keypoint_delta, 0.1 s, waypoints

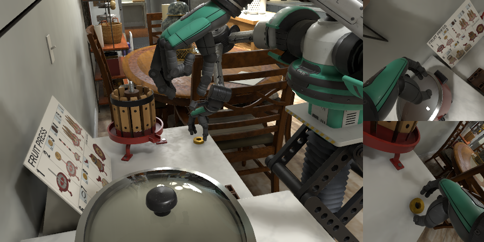R 49 557 1085, 0 100 0, -57 1 82, 56, tips 15 11 124, 24 82 125, 6 82 125, -10 40 66, -22 39 60. L 2 162 482, 0 100 1, 100 0 -4, 33, tips 15 -22 124, 23 -71 126, 6 -71 125, -10 -40 66, -22 -39 59. Base. Camera 591, -1 42 91, 100 3 0

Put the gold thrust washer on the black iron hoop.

R499515499497500505502500497t500502500i499499500m500500500r500500500l501501499 L500500500504500499495500500t500500500r500500500l500500500 B500500500
